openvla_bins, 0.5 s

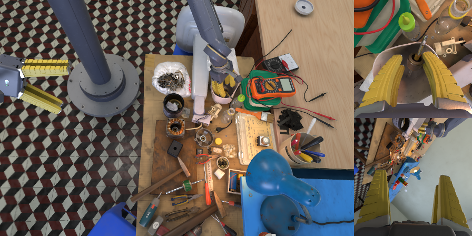R -305 -79 607, 86 19 47, 46 -69 -56, 110. L 225 -134 1018, 31 51 81, -66 72 -20, 47. Camera 952, 7 -36 -93

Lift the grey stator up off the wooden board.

153 146 149 157 123 150 255 126 114 93 128 129 129 107
